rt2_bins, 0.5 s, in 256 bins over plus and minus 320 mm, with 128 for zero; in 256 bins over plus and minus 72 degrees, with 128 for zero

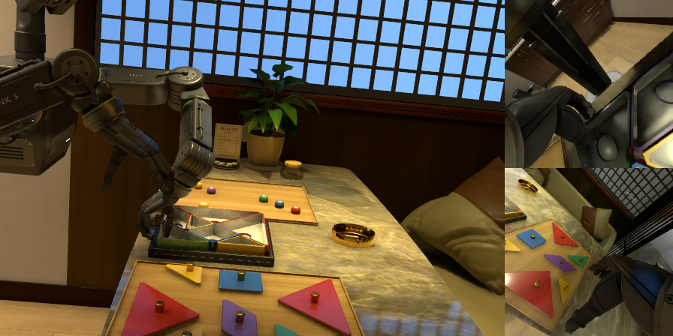R 365 -442 263, 0 0 -100, 100 0 0, 81, tips 13 -10 103, 18 89 104, 3 90 105, -11 90 102, -24 88 86. L 360 -26 39, 13 2 -99, 99 0 13, 24, tips 13 -21 104, 19 -58 106, 5 -57 105, -8 -34 53, -18 -33 47. Base. Camera 504 -1380 539, 4 97 -23, 99 -2 10

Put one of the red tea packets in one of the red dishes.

0 128 128 128 128 128 128 0 128 128 128 128 128 128 128 128 128 128 128 128 128 128 128 128 128 131 128 128 128 180 128 128 128 128 128 128 128 128 128 128 128 129 128 128 129 128 128 128
